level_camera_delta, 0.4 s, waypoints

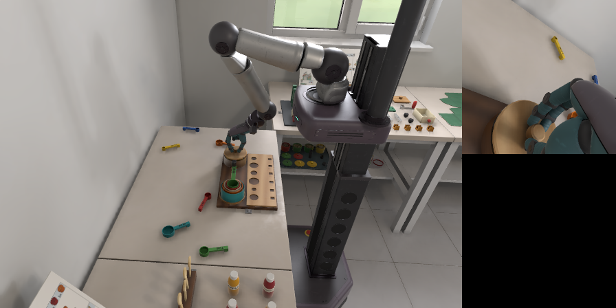R 33 763 1080, -2 100 2, -95 -2 30, 14, tips 15 33 124, 23 61 125, 5 62 125, -10 43 56, -22 41 51. Base. Camera 845, 1 59 81, 100 -2 0

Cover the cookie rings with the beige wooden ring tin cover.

R499506500500500500487t501517494i498490497m500492497r500499500l501499500 B500500500
